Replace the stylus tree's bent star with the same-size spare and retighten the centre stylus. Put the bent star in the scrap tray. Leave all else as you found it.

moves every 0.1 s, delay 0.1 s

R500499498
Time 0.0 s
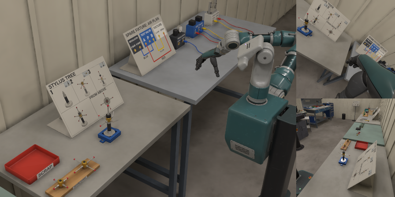C533 R571747699500600500422500563096t515488623i521606624m504606625r487607622l472604602e673696676

B502502503
B509506511
B518512522
B527519534
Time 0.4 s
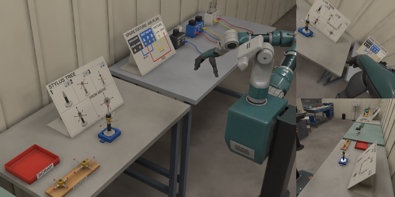C533 R568746698499600500421499562096t515488623i521606624m504606625r487607622l472604602e671696677

B535526544
B543531553
B548536560
B552539566
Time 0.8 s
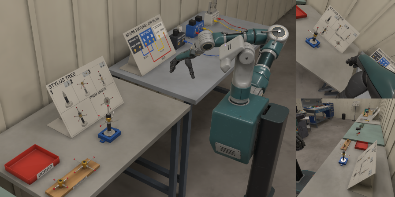C533 R534746692499600500414500551096t515488623i521606624m504606625r487607622l472604602e643696683

B555542571
B557543573
B557544573
B555543571
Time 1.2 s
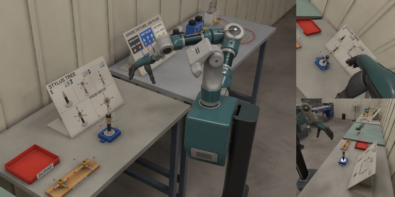C533 R484746674500600499406500533096t515488623i521606624m504606625r487607622l472604602e594696687

B553541568
B549537563
B544533556
B537527547
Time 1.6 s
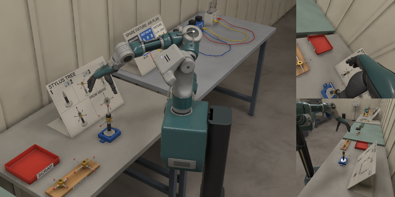C533 R441746648500600499401500515096t515488623i521606624m504606625r487607622l472604602e546696681

B529521537
B521515527
B512508515
hold
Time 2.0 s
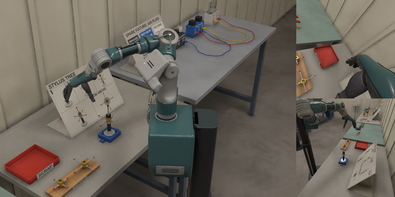C533 R421746631500600499400500505096t515488623i521606624m504606625r487607622l472604602e519697674

hold
hold
hold
hold
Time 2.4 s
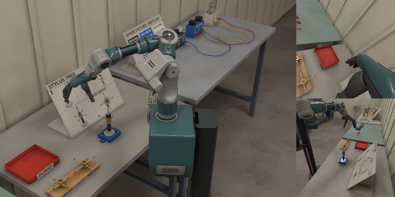C533 R421746632500600499400500505096t515488623i521606624m504606625r487607622l472604602e517697673

hold
hold
hold
hold
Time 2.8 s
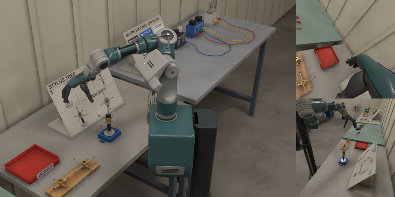C533 R420746631500600499400500505096t515488623i521606624m504606625r487607622l472604602e516696673

Rr500499500
Ri501500500m501500500r500482501l500495503
Ri502500500r501452490l503467506
Ri502500500m502500500r502438461l507440489
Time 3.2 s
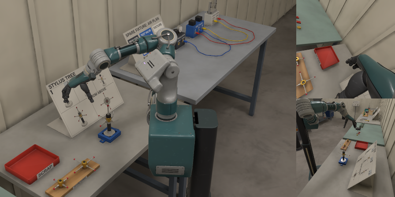C533 R420746631500600499400500505096t515488623i522605624m504606625r488595623l472601604e516696673

Rr502457449l507443460
Rr501483462l502472455
Rr501498481
Rl500501489
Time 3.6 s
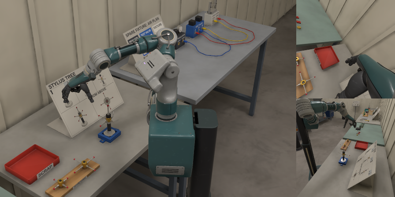C533 R420746631500600499400500505096t515488623i523606624m506606625r490540572l478538566e516696673

R501500499t500502501i500495501m500498500r500500496l501500496
R504502504500505500500t500507501i500489501m500492500
R509505510501511500500t500511501i501486501m500488500
R517510522501521500500t500513501i501488500m500488500
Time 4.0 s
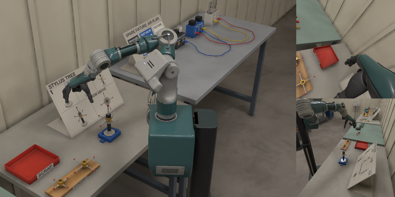C533 R421747633500600499400500509091t515493624i523597626m506601625r490540567l479539560e517696673

R525516533501529500500t500512500i500489500m500488500
R531521543500537500500t500512500i500489500m500488500e529496494
R535523548500543500500t500512500i500488500m500488500e527486488
R536525550501546499500t500512500i500495500m500489500e520482487
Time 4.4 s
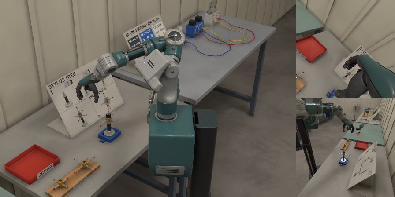C533 R431754647500600499413500549060t515508624i524582626m506585625r490540567l479539560e526697673

R535527549501545499500t500504500i500496500m500495500e511486490
R531529545501542499500t500502500m500496500
R527529539501538500500
R519526527501529500500t500511499i499494499m500494499r500501498l500500498
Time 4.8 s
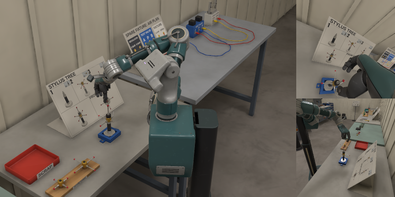C533 R444765667500600499456501590046t515515625i524576626m506577625r490540567l479539560e531692669

R511520515501520499500t500502500i500499500m500499500r500500499l500500499
R505512505501511499500i500501500
Rr500500501
hold
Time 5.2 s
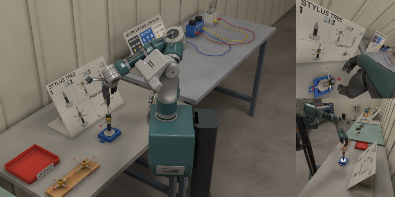C533 R448773673500600500480500598041t515519624i524575625m506575625r490540566l478539559e527693670

hold
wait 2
R501499498
hold
hold
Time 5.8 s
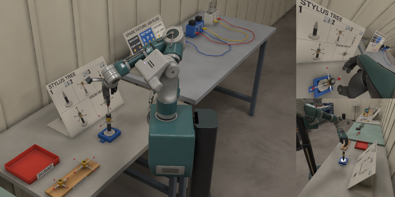C533 R448773673500600500480500598043t515518625i524576625m506575625r490540566l478539559e527694671

R500499498
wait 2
R500507499
R500517499
R500531499
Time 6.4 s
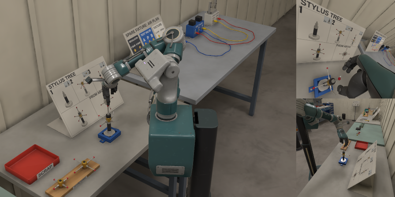C533 R448773673500600500480500598043t515518625i524576625m506575625r490540566l478539559e527694671

R499539499
R500540498
R501533498
R501524498
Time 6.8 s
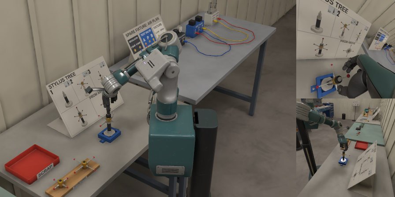C533 R447787673500600500480500598043t515517625i524576625m506575625r490540566l478539559e521702675

R501516498
hold
R501502499
hold
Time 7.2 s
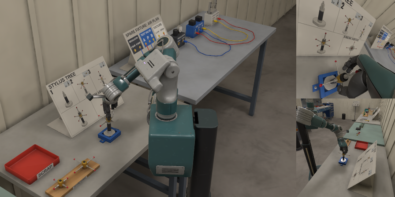C533 R447795673500600500480500598043t515517625i524576625m506575625r490540566l478539559e519707677

Rt500507500i500494500m500494500
Rt500512500i500489500m500489500
Rt500513500i500488500m500488500
Rt500503500i500497500m500498500
Rt500503499i500500499m500499499r500500499
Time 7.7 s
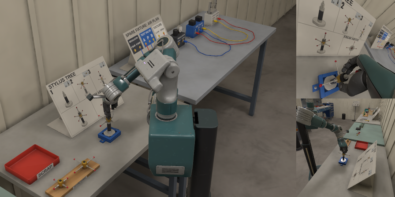C533 R447795673500600500480500598023t515528625i524566626m506566626r490540566l478539559e519707677

Rt500506498i499499499m500498498r500500497l501500497
Rt501511496i499496498m500495497
Rt501507497i500497499m500496498r500500497
Rt500505499i500497500m500495499r500500497l501501498
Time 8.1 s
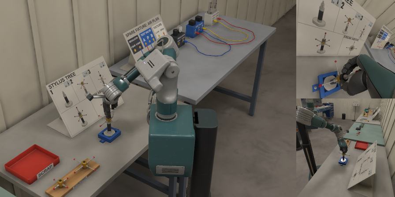C533 R447795673500600500480500598018t516532623i523564624m506566624r490540563l479539557e519707677

Rl501501498
Rr500500497l500500498
Rt500507498i500497499m500495498l500500498
Rm500494498r500501497l500500498
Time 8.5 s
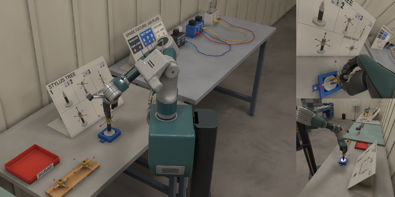C533 R447795673500600500480500598018t515532624i523563625m506565625r490540560l479540554e519707677

R500499498499498500500
R501499498499488500500r500501498l500501498
R501499498500476500500
R501499498500460501500
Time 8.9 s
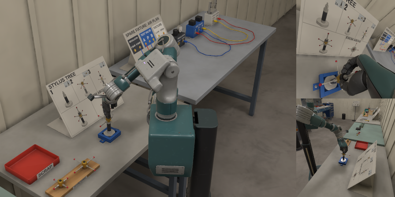C533 R447795673500600500470500595017t516532623i524563625m506565625r490541558l478541552e520705676

R501500498499448501500i499497500m500495499r500501499l500501499
R502500498499442500500t500509498i499496500m500494499e515462477
R502500498499441500500t501510497i499496499m500494498r500501499
R502500498499441501500t501512497i499495499m500493498r499502499
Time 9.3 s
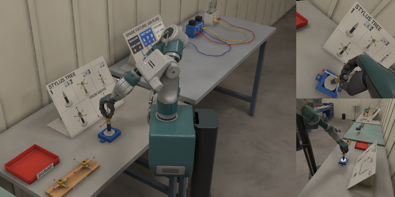C533 R447795673501600500415500553017t516532624i523562625m506564625r490542556l478542551e526690669

R502500499499441501500
R501500499499441501500e470493499
R501500499499441500500i500495498
R502500498498441500500
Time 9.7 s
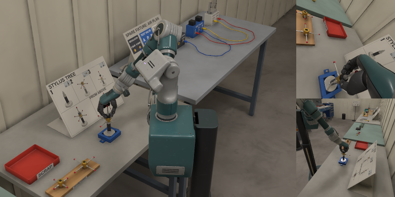C533 R447795673500600501403500474016t516532624i523562625m506564625r490543556l478542551e518682664

R502500499498441500500
R501500499499441500500
R501500499499442500500
R501500499499442500500
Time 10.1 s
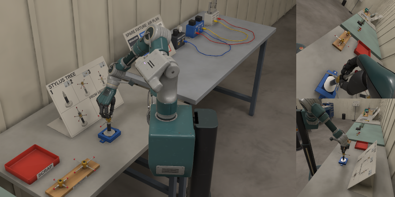C533 R447795673500600501453501412016t516532624i524562625m506564625r489543556l478542551e508688668

R501500499499441500500
R501499499499441500500e466519504
R500499499499442500500t499512496i499496499
R500499498499442500500
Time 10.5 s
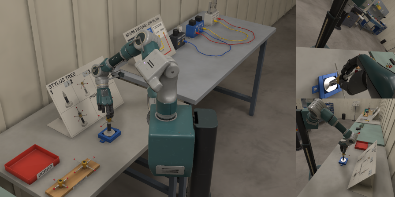C533 R447795673500600500533501405016t517532624i524562625m506564625r489543556l478542551e497696671

R500499498499442500500
R501499498499441500500e471493486
R501499498499441500500
R501498498499441500500t498511497m500493497
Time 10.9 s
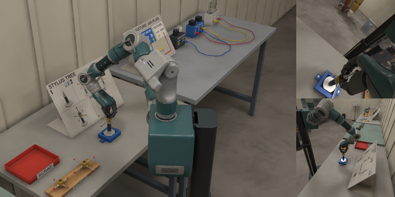C533 R447795673500600500591500459016t517532624i524562625m506564626r489543556l478542551e485696668

R501499499500443500500
R501499499500453500500
R501499499500465500500
R501499499500481500500
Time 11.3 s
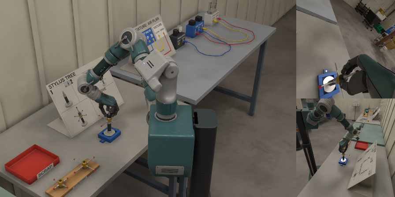C533 R447795673500600500596500530016t516532624i524562625m506564625r489543556l478542551e481690663

Rt499507498i499498499m500495498
R501499499500499500500
hold
hold
Rt499507498
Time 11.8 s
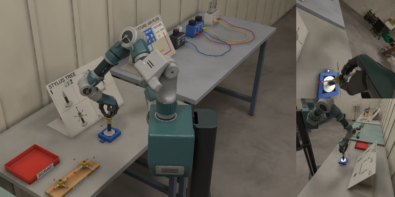C533 R447795673500600500591500541017t516532624i523563625m506564626r489543556l478542551e482689662

Rt499503499i500499500m500498499
Rt500499500i500501500m500501500
hold
Rt500499500i500502500m500502500
Rt500498500i500503500m500502500
Rt500497500i500504500m500503500
Rt499494500i500504500m500504500r500499502l500499501
Rt499494500i500504500r500498506l501498505
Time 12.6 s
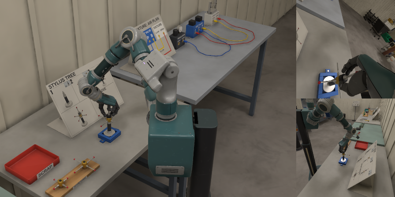C533 R447795673500600500591500540024t516528624i523566625m506568626r489543556l478542551e482689662

Rt499495500r500499504l501498504
Rt500499500r501497504l501499506
R501499498500507500500t500499500i500502500m500502499r501498504
R501499499501519500500l500499504
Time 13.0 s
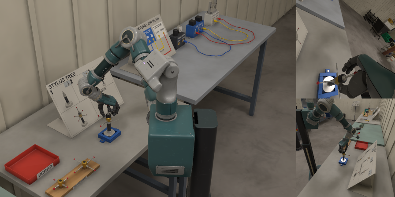C533 R447795673500600500591500540034t515522624i523570625m506571626r490541561l479540556e482689662

R501500499501534500500i500502501m500501500r500500502l500500502
R501500499501548500500r500500502l500500501
R501500499500556500500
R502500499501558500500r499501501
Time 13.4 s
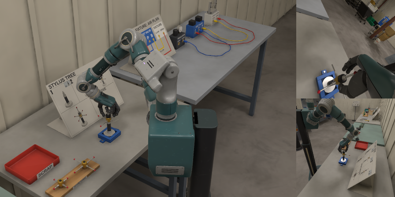C533 R447795673500600500600500499036t515522624i523572626m507572625r491539565l478539559e481692664

R502500498501558500500
R502499498501558501500e523509513
R501499498501559501500
R501500498501559500500
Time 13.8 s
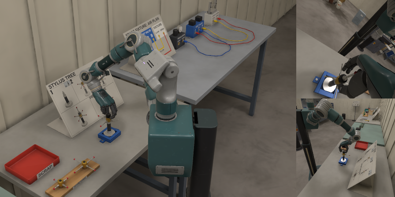C533 R447795673500600500568500427036t515522624i523572626m507572625r490540566l478539559e488697669

R501500497500558500500
R501500497500558500500
R501499496501558500500e530482495
R501499497501558500500e527477490
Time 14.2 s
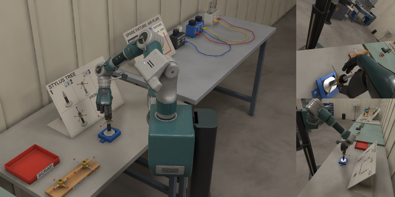C533 R447795673500600500492500400036t515522624i523572626m507572625r490540566l478539559e502695672

R501499497501558500500
R500499498501558500500
R500499498501558500500
R500499498502558500500
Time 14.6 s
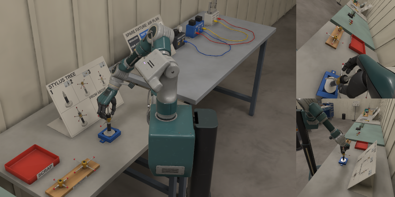C533 R447795673501600499422500437036t515522624i523572626m507572625r490540566l478539559e512686667

R500499498502558500500
R500499498502558500500
R499499498501558500500
R499500498501558500500e513526515
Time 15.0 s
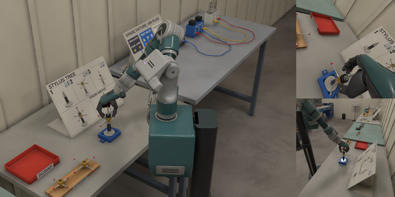C533 R447795673500600500401500514036t515522624i523572626m507572625r490540566l478539559e523683665

R499499499502558500500
R498499499502558499500i500498500m500499500
R498498499501551499500t500505501i500492500m500494500e479538521
R498499499501540499500t500511501i500488500m500488500
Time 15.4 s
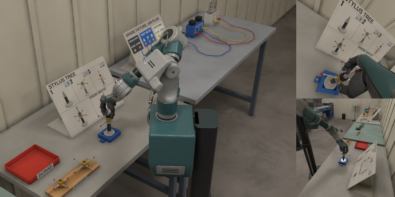C533 R448795673500600499443500582035t515522624i523572626m507572625r490540566l478539559e525695672

R499499499501525500500t500511500i500493500
R499499498501512500500t500506499i500494499m500500499
Rt500503499m500498499
Rt501508497i499494498m499494497r500500499l501500499
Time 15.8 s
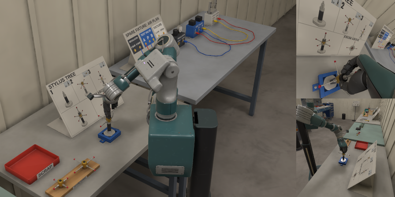C533 R448795673500600499480501598019t515530625i524563626m507564626r490540566l478539559e519705677

Rt501510497i499494498m499492498r500500497l501500497
hold
Rm500495498r500500497l501500497
Rr500500497l501500498
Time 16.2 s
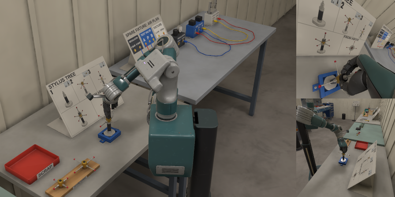C533 R447795673500600500480500598017t515530624i524561625m506563625r490540563l479539557e519706677

R500498499t501510497l500500498
Rr500500497l500500498
hold
Rr500501497l500501498
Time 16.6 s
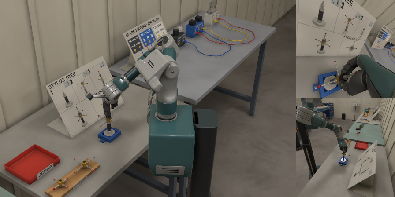C533 R447795673500600500480500598017t515530624i524561625m506563625r490540560l479540555e519706677

hold
R500499498500497500500
R500499498500487500500r500501499l500501498
R501499498500474500500
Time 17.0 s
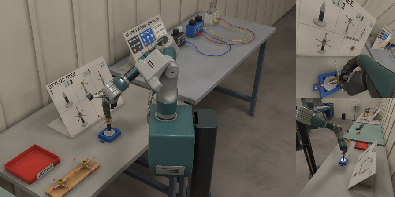C533 R447795673500600500477500597017t515530624i524561625m506563625r490541557l478541552e519706677

R502499498500459501500
R502499498499448501500t501511497i499494498r500501499
R502499498499442500500t501512497m500494498
R502499498499441500500t501513496i499493498r500501499
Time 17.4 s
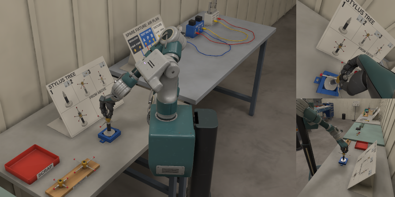C533 R447795673500600500427500568016t516530624i524561625m506563625r490542556l478541551e525693671

R502499499499441501500t500514496r499501499
R502499499499441501500
R501499499499440501500m500493498e468493498
R501499499499440501500
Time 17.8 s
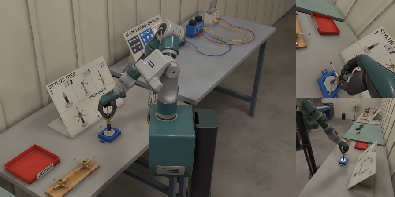C533 R447794673500600500400500493016t515531624i524561625m506563625r490543556l478541551e521682664

R503499499499441500500
R503499500499441500500
R502499500499441500500
R501499500499442500500
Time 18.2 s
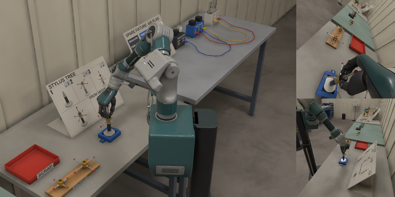C533 R447794673500600501438500422016t515531624i524561625m506563626r489543556l478541551e510686667

R501499500499442500500e470525511
R501499499499442500500
R501498499499441500500
R501498499499441499500e465511497
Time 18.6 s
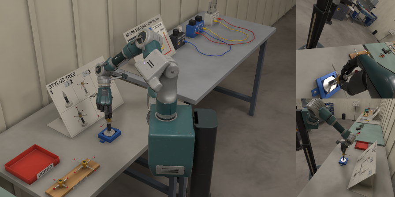C533 R447794673499600500514500401016t515531624i524561625m506563626r489543556l478541551e499694671

R502498500499442499500
R501498499499442500500
R501498499499442500500e474492486
R501497499500441500500
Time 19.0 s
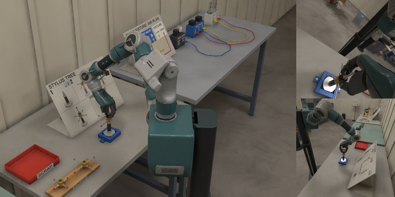C533 R447795673500600500582500443016t515531624i524561625m506563626r489543556l478541551e486697668

R501497498500441500500
R501498498499444500500t500509498i499494499m500495498
R501498499499454500500t500503499i500498499m500498499
R501498499500469500500t500499500i500501500m500501500
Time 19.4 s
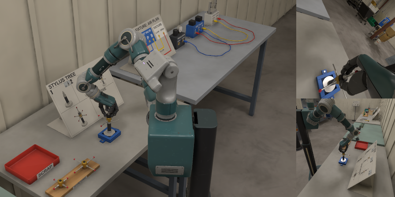C533 R447794673500600500598500519017t515530624i524561626m507563626r489543556l478541551e481691663

R501498499500495500500t500499500i500502500m500502500
R501499499501520500500t500499500i500502500m500502500
R501500500501541500500t500498500i500503500m500503500
R502500499501553500500t500494500i500507500m500506500r500499502l500499501
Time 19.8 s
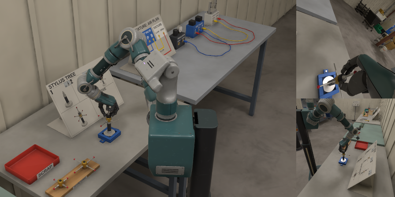C533 R447794673500600500598500518021t515528624i524563626m507565626r489543556l478541551e481690662

R502500499501558500500t500491500i500508500m500507500r500499504l500499504
R502500498501559500500t500494500r500498507l501498504
R502500498500559500500t500498500l501500504e520512514
R501499497500559501500t500501500i499501500r500500502l501500502
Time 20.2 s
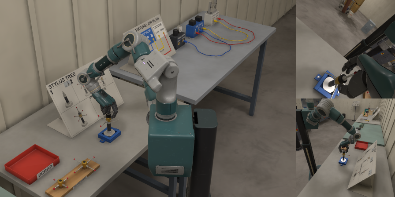C533 R447794673501600500581500442036t515520624i524571626m507572626r490541561l478540555e484695667

R501499497501558501500r500500502l500500502
R501500497501558500500
R501500497501558500500r500500502l500500502e532492503
R501500497500558500500r500500502
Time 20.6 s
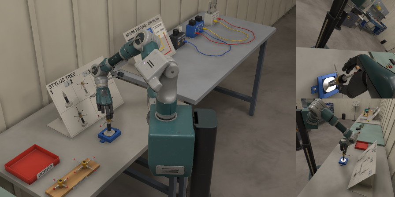C533 R447794673500600500513500401036t515521624i523572626m507572626r490540564l478540557e496696671

R501499498501558500500l501500502
R501499498501559500500
R500499498501559500500r500500501
R500499497501558500500l500499501
